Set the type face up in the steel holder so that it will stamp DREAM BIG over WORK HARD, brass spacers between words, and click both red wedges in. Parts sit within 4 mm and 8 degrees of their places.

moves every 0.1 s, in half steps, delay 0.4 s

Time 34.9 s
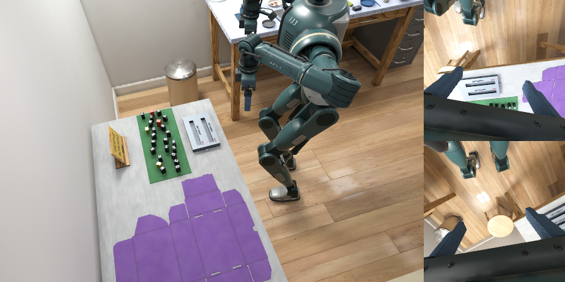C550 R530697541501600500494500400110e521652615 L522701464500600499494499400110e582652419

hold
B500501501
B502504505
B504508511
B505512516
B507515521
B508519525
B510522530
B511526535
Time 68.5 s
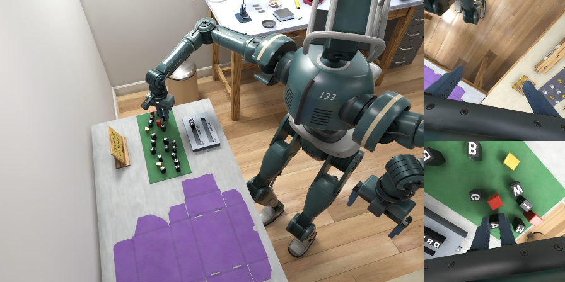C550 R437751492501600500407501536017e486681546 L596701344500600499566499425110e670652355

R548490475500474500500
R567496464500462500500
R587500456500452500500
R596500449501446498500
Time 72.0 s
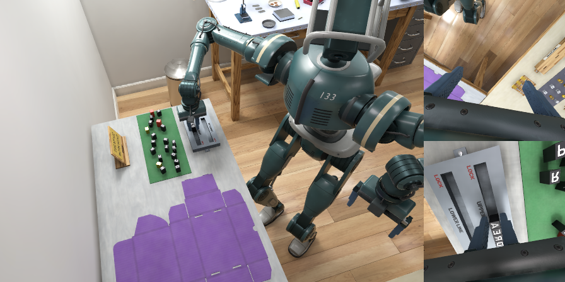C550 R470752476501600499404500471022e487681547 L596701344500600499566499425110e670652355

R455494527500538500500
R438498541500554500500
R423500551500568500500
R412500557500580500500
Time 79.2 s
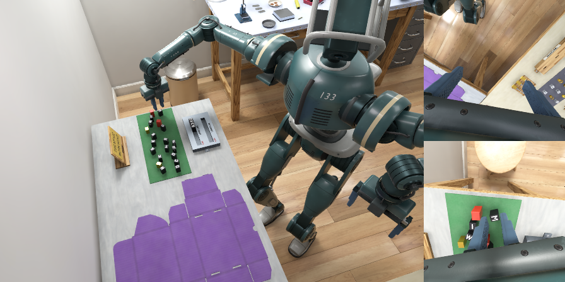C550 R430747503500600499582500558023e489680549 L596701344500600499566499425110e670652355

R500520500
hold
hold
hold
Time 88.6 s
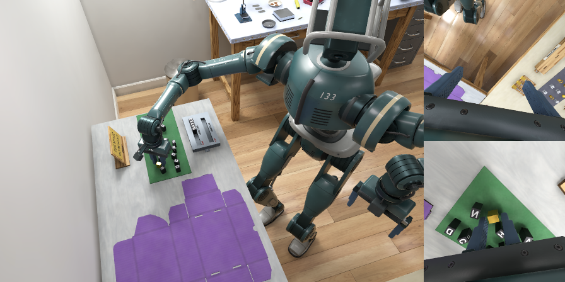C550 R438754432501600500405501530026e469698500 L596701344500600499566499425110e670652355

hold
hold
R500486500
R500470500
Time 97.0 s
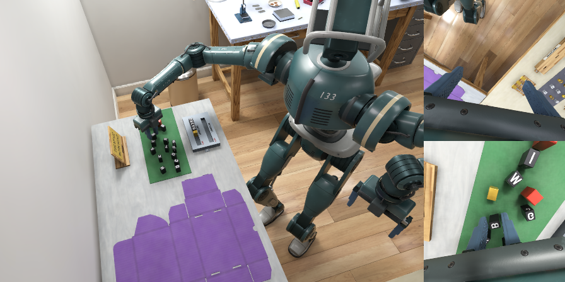C550 R427753468501600500564500577022e475695525 L596701344500600499566499425110e670652355

R500484500
R500468500
R500454500
R500448500500498500500
R505458498500490500500
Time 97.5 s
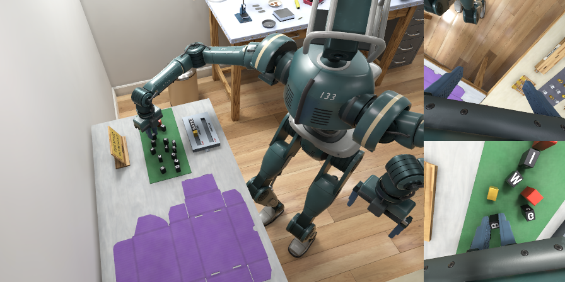C550 R427753468501600500564500577017e475695525 L596701344500600499566499425110e670652355

R514474498500478500500
R525488499500460500500
R534496499500444500500
R544500497500430500500
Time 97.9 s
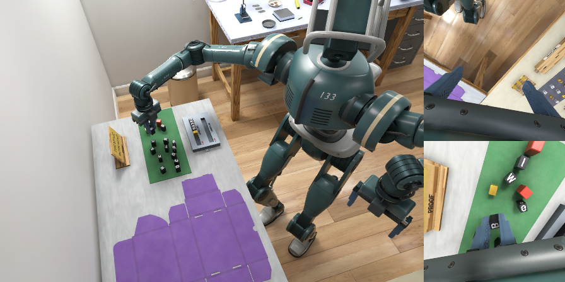C550 R427743468500600500563500578017e475692526 L596701344500600499566499425110e670652355

R551500496500420500500
R554500495500416500500
R555502496501416498500
R553500497501416498500
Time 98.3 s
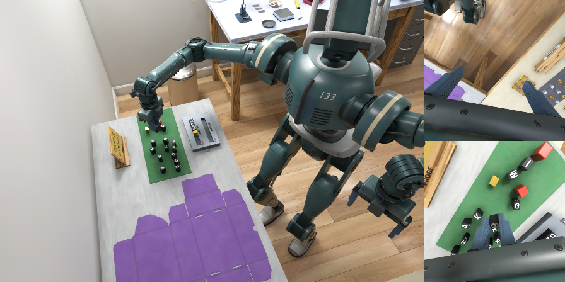C550 R433741467500600500533500594017e476691529 L596701344500600499566499425110e670652355

R553500497500414500500
R554500495500414500500
R553500497501416498500
R553500497501416498500
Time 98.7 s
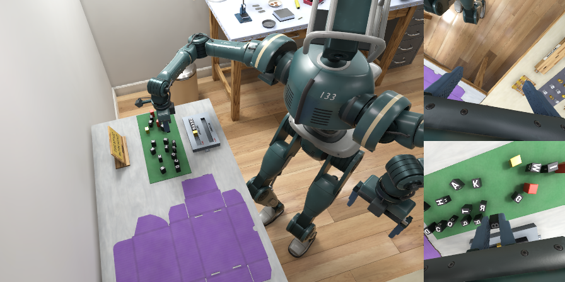C550 R445741466500600500471500596017e478689533 L596701344500600499566499425110e670652355

R553500497500414500500
R553500497498416499500
R551500496501418498500
R545498495501428498500
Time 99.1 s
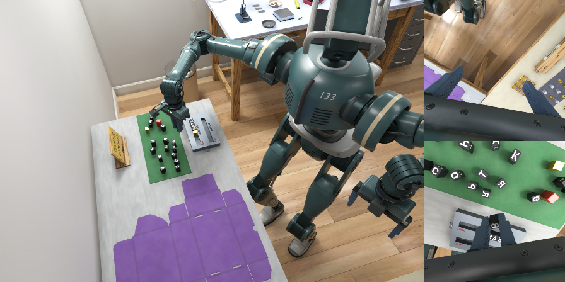C550 R457741466500600500419500558017e480688537 L596701344500600499566499425110e670652355

R538500496501440498500
R525504499500458500500
R515512501500476500500
R507530499500488500500
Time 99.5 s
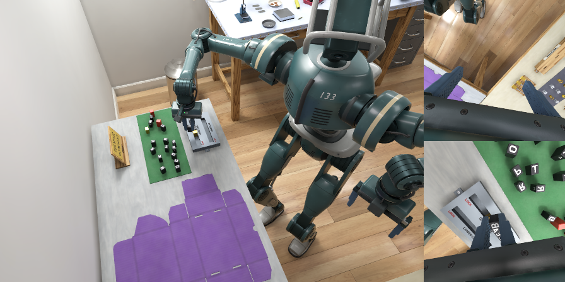C550 R468741465500600500400500499017e481687539 L596701344500600499566499425110e670652355

R503542499e499504497
R500530500e499496502
Re500498500
hold
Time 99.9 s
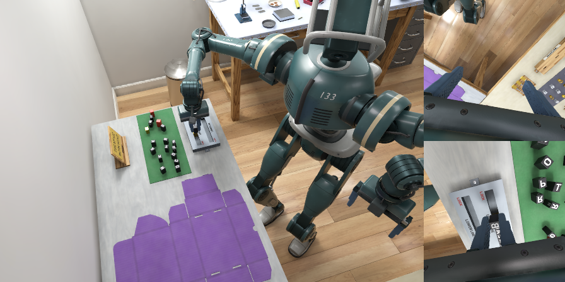C550 R473743465501600500404500472017e482687540 L596701344500600499566499425110e670652355

R500500500
hold
R499502502
R498506504
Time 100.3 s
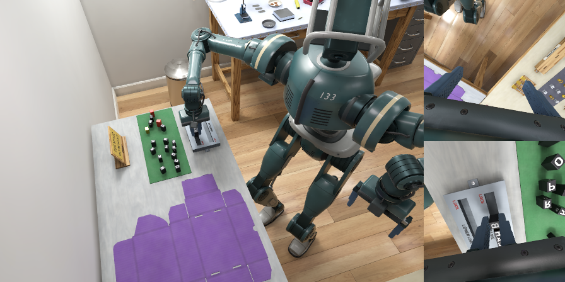C550 R473748465500600500404500471017e482688540 L596700344500600499566499425110e670652355

R498508504
R499510502
R500510500
R500512500
R499512502
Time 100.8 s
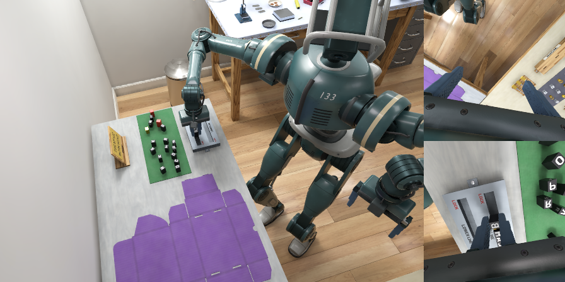C550 R473749465500600500404500471017e482688540 L596701344500600499566499425110e670652355

R499510502
R499506502
hold
hold
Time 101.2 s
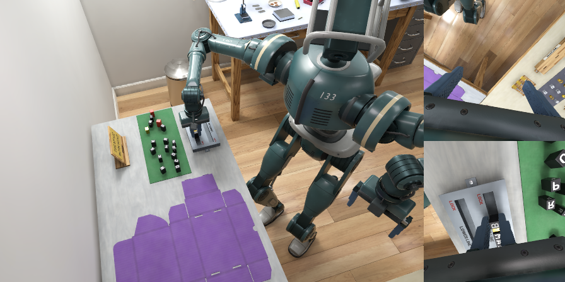C550 R473751465500600500404500471017e482688540 L596701344500600499566499425110e670652355

R500500500500500500510
R500500500500500500505
hold
hold
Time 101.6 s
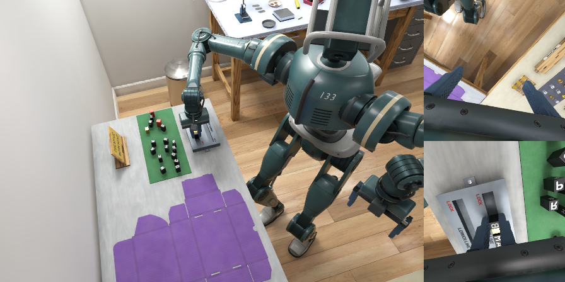C550 R473753466500600500404500471017e482688540 L596701344500600499566499425110e670652355

hold
hold
R500476500
R499456502
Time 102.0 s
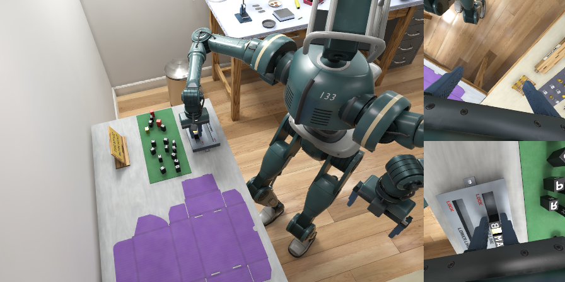C550 R473753466501600500404500471022e482688540 L596701344500600499566499425110e670652355

R490462506
R476482513
R455494523
R437498533500498500500
R421500543
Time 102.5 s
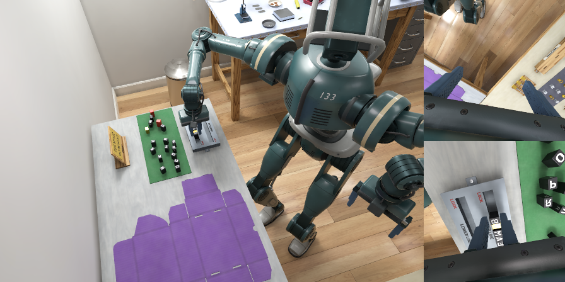C550 R473748466500600500404500471022e482687540 L596701344500600499566499425110e670652355

R411500550
R407500552
R407500552
R405500552
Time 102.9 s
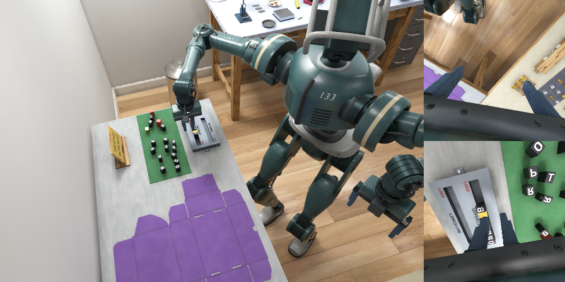C550 R464745470501600500404500471022e484685543 L596701344500600499566499425110e670652355

R406500550500498500500
R418500544
R436502535
R455504524
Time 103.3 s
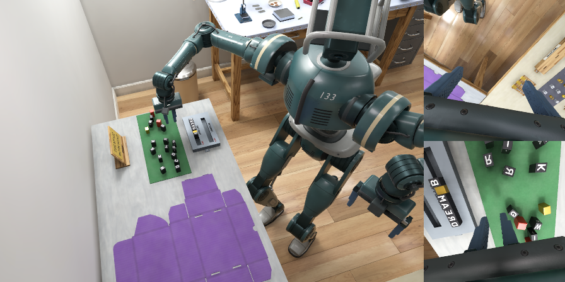C550 R444745482501600499404501470022e485684544 L596701344500600499566499425110e670652355

R473508514
R488506505
hold
R500500500
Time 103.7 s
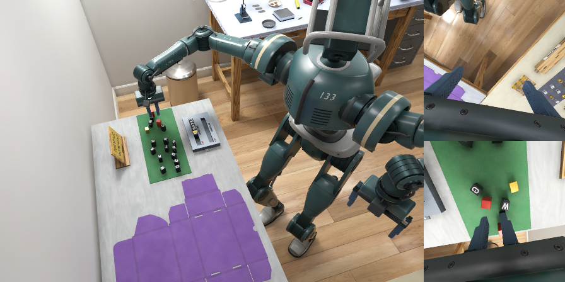C550 R426746491501600499405501470022e482686541 L596700344500600499566499425110e670652355

hold
R500502500
R500512500
R500522500502498501500
R500530500
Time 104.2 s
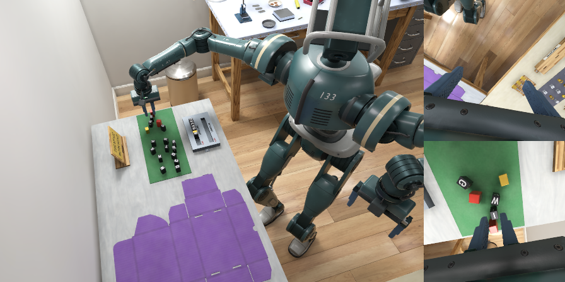C550 R422747493501600499405501470022e481687539 L596701344500600499566499425110e670652355

R498530499
R498518499
R500506500
hold
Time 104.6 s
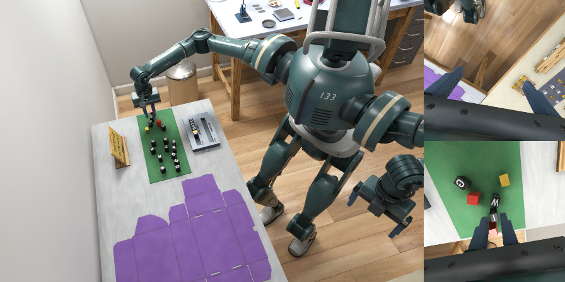C550 R422750493501600500405500469022e481688539 L596701344500600499566499425110e670652355

hold
R500500500499500502487
hold
hold
hold
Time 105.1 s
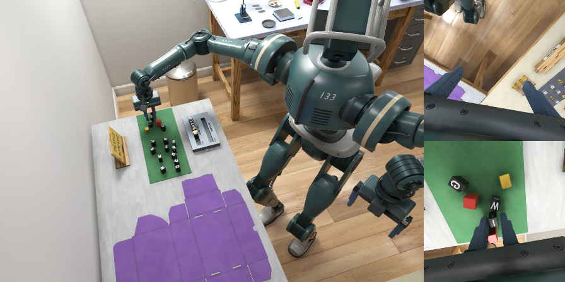C550 R422753493500600500405500469022e481689538 L596701344500600499566499425110e670652355

hold
R500500500500500500495
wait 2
R500496500
R498490499
R487490498
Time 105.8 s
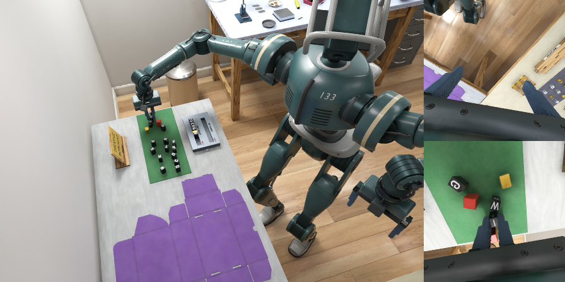C550 R422753493500600500405500469013e481688539 L596701344500600499566499425110e670652355

R479494498
R480500499501502498500
R484506501
R491508500
R497506501
